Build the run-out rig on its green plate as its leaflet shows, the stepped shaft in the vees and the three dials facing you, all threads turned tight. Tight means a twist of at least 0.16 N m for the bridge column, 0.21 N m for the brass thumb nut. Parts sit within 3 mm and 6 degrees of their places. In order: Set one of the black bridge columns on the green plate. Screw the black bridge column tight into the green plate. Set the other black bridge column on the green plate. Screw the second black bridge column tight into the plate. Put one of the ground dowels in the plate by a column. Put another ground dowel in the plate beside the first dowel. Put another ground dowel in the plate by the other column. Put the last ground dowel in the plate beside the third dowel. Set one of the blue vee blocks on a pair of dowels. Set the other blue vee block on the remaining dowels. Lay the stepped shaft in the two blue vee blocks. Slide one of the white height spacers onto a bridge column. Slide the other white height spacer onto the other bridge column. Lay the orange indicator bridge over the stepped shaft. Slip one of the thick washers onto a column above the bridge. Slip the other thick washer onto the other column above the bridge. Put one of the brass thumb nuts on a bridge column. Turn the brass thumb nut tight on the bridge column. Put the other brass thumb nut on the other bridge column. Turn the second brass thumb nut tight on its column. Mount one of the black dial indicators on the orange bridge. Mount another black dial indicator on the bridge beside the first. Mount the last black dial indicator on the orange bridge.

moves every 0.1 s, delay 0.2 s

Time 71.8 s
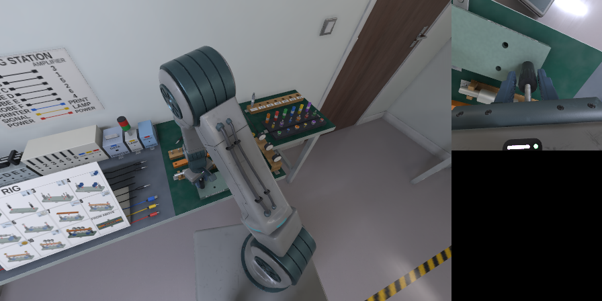C552 R478677345500600499443499418034e495538312 E491552

R500500500500440500500
R500500499500441500500
R500500500500441500500
R501500500500440500500e513501510
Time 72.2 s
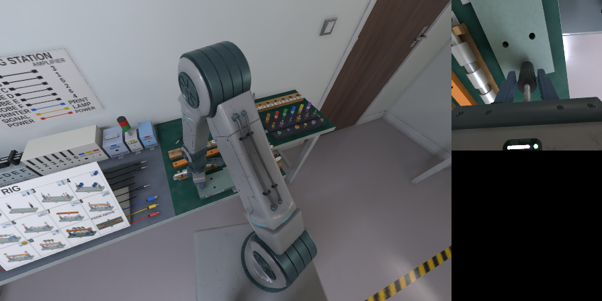C552 R479677345500600500529500404034e502538317 E491552

R500500500500440500466
R500500499500455500500
R501500500500480500500
hold
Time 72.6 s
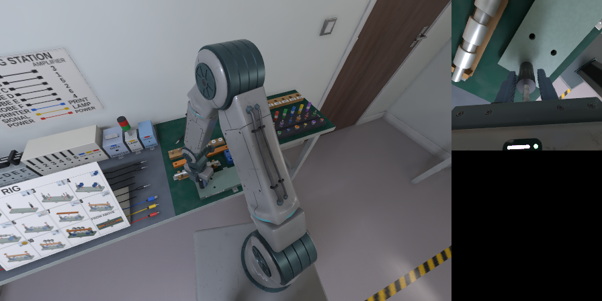C552 R479677345500600500593500462026e508538322 E491552

hold
R501500500500515500500
R501500500500538500500
R501500500500553500500
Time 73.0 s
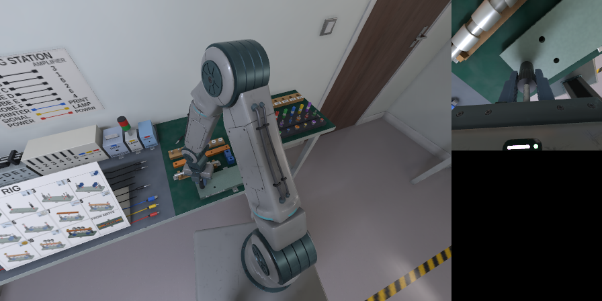C552 R479677345500600500598500480026e509538323 E491552

R501500500500558500500
R501500500500558500500
R501500500500558500500
R501500500500558500500
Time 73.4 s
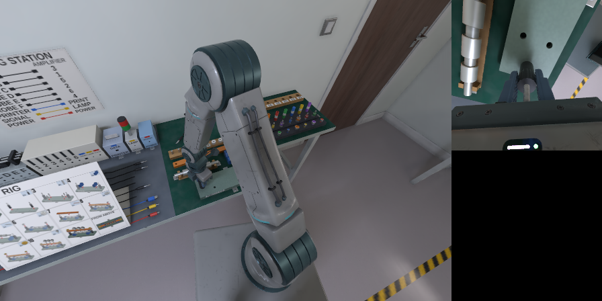C552 R479677345500600500564500423026e505538319 E491552

R501500500500558500500
R501500501500557500500
R501500501500557500500e483502487
R501500501500557500500
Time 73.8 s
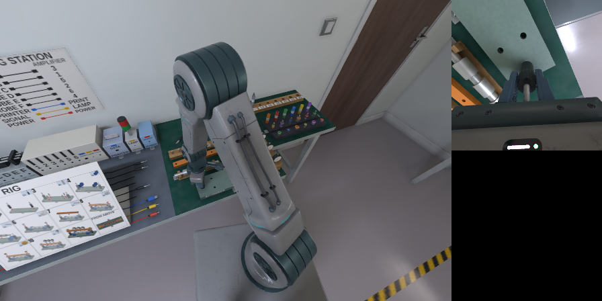C552 R479677345500600500493500400026e499538315 E491552

R501500501500557500500
R501500501500557500500
R501500501500558500500
R501500501500558500500
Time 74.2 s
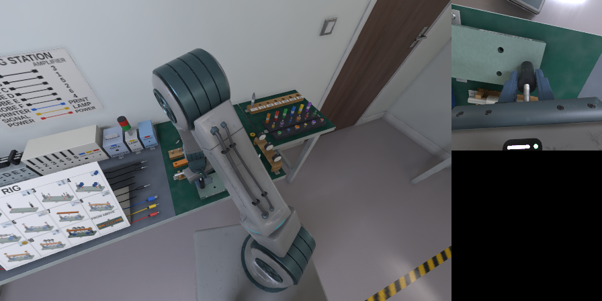C552 R478677344500600499415499448026e492538309 E491552

R502500501500557500500
R502500501500557500500
R502500501500557500500
R502500501501557500500
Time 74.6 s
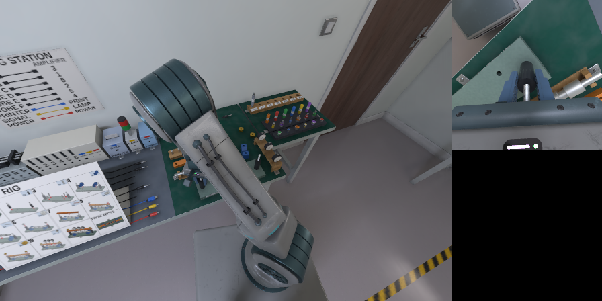C552 R478677344499600499402499520026e485540304 E491552

R502500501501558500500e479510483
R502500501500558500500
R502500501500557499500
R502500501500557499500
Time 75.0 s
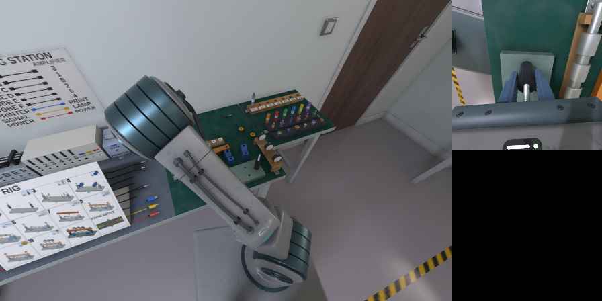C552 R478677344499600499460500592026e478544297 E491552

R502500501500557499500
R502500501500543499500
R502500501500520499500
hold
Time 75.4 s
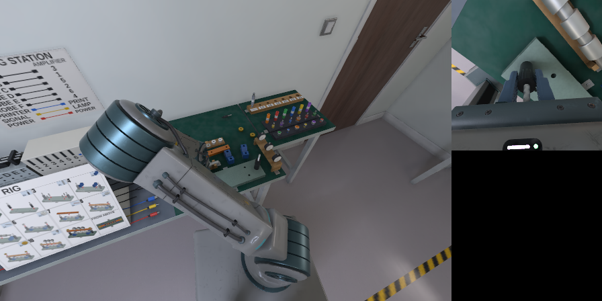C552 R478677344498600499543501590026e470548291 E491552

hold
R502500501500510499500
R502500501500521500500
R502500501500526500500
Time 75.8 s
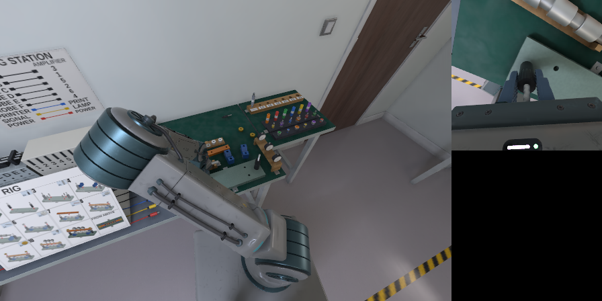C552 R478677344499600499558502581026e469550290 E491552

R502500501500525499500e492508492
R502500501500516499500
hold
hold
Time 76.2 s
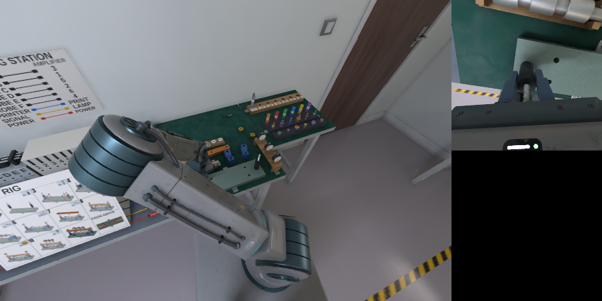C552 R478677344498600499579502561026e466552288 E491552

R501500500500500500500
hold
hold
hold
R500500500
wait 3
R500500500500500500510
R500500500500500500508
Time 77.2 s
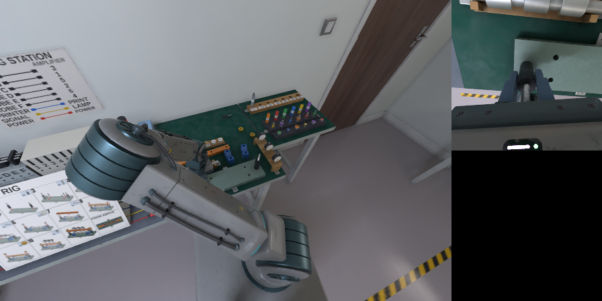C552 R477677344499600499584501554026e466552287 E491552

hold
hold
hold
R501492500
R502479501
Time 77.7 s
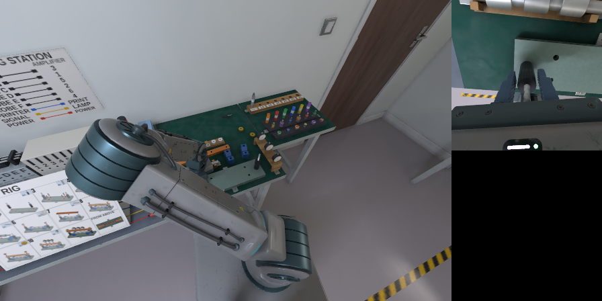C552 R477677344499600499584501554034e466552287 E491552

R501466501
R500459500500500500490
R494464507500496500500
R485476518500491500500
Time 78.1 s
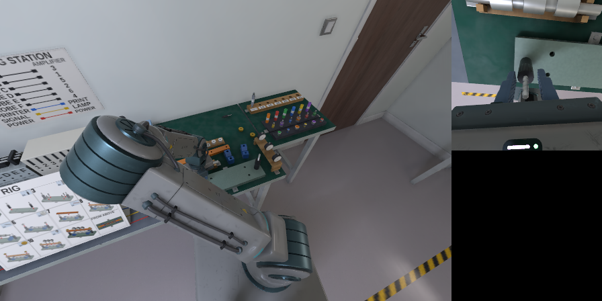C552 R478671344499600499584501554034e469547283 E491552

R472492531500485500500
R462506542500479499500e481525526
R457514548500476500500e479533534
R456518550500475500500
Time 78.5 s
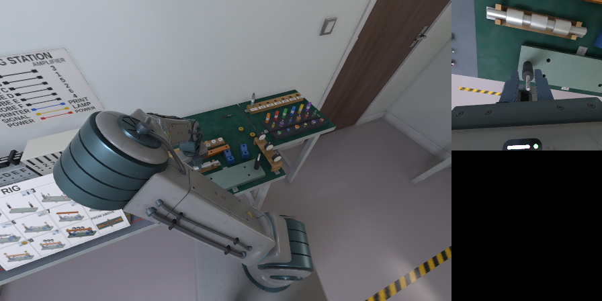C552 R474658350499600499579501561024e471545282 E491552

R456519550500475501500
R456519550500475501500
R458519548501476501500
R461520544501477501500
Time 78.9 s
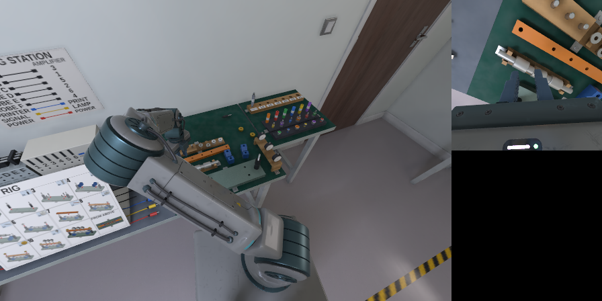C552 R456663370500600499553501585024e463560298 E491552

R469519533500482501500
R480519521500489501500
R490513511501495501500
R497506504501498501500
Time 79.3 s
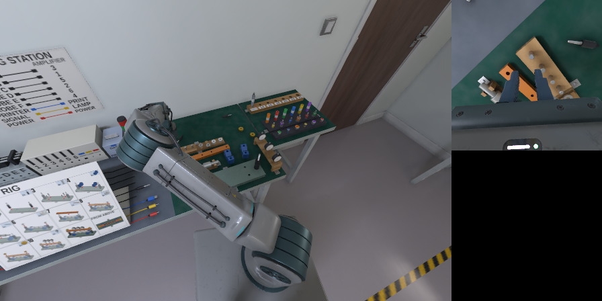C552 R439671389500600499521501598024e462577314 E491552

hold
hold
R500501500
R499508499
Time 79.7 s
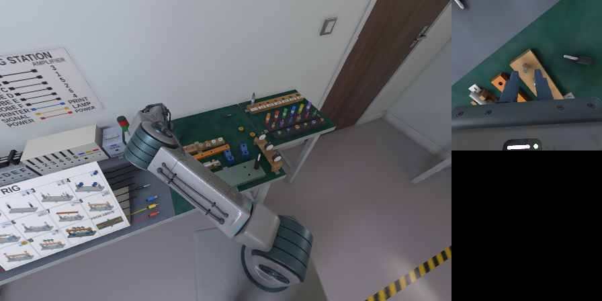C552 R435676393500600499514501599024e461581317 E491552

R499516498
R500518499e496512501
R500515500e496511501
R500508500
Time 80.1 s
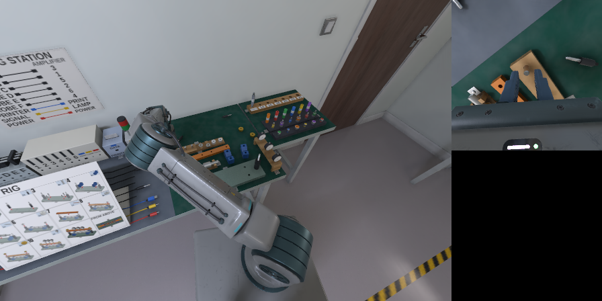C552 R435679392500600499514501599024e461582317 E491552

R500503500500500500476
R501500500
hold
hold
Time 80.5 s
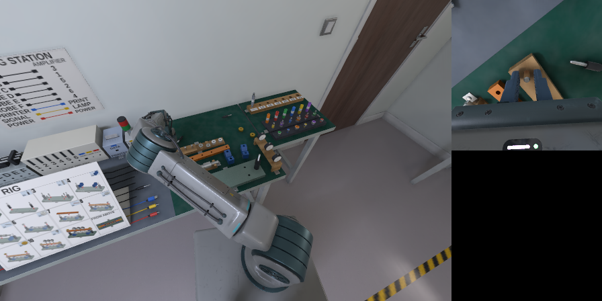C552 R435684392500600499514501599009e460586318 E491552

R500497500
R500488500
R500477500
R502469499
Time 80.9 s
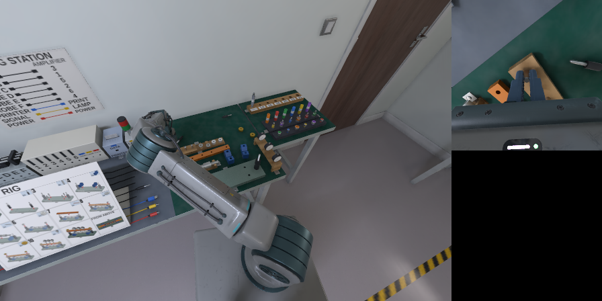C552 R435684392500600499514501599009e460585317 E491552

R507467498500499500500
R523474494500498500500
R539483491500496500500
R551493485499495500500e512469490
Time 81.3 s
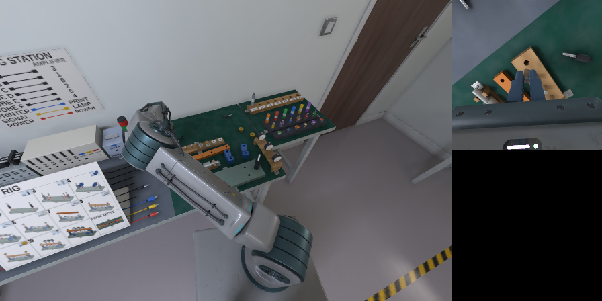C552 R436672392499600500514500599009e462578315 E491552

R557501478499494499500
R557505471500494499500
R555505466500494499500
R551506461500494500500
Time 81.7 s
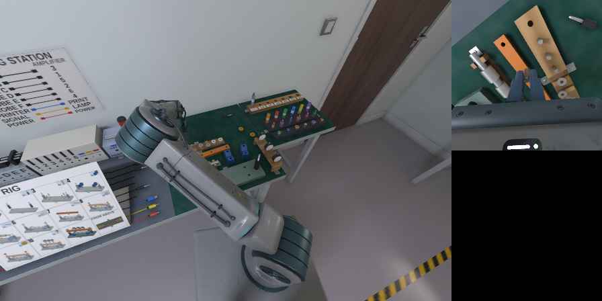C552 R452668387499600499508501600009e467564311 E491552

R546507456499494500500
R541506451499494499500
R536506448499494499500e517476486
R529508449500495499500e516480487
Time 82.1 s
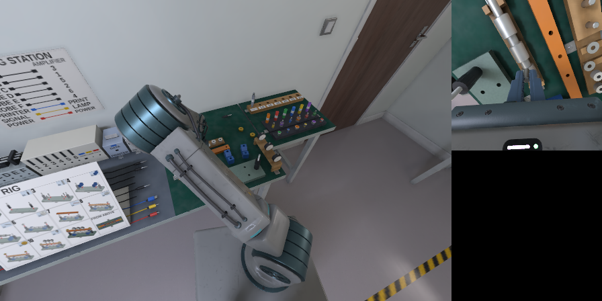C552 R475670372498600500499500600009e476550307 E491552

R523509454500495499500e515484492
R515511467e510492500
R508512481499498500500e505499506
R503509492e501502505
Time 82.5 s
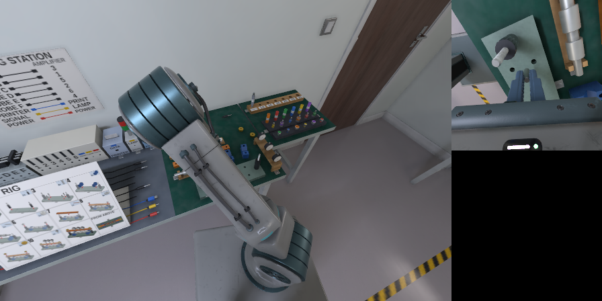C552 R490674349499600500490500599009e483541302 E491552

hold
hold
hold
hold
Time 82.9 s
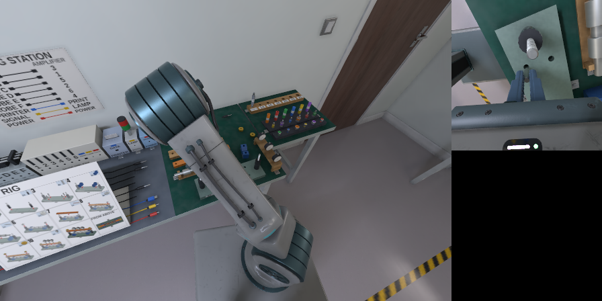C552 R492677344499600499488501599009e485541304 E491552

R499502500
R499504499
R499506500
R499506500500500501500
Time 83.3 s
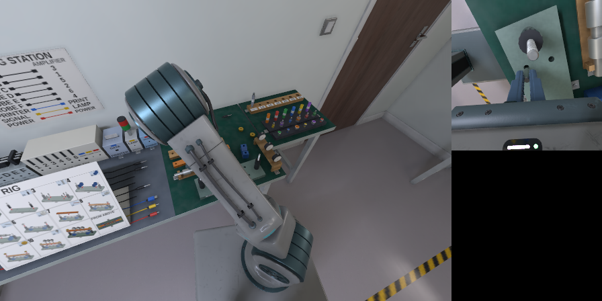C552 R492678344499600499488501599009e484541304 E491552

R499505500
R501505500
R501506500
R500506500
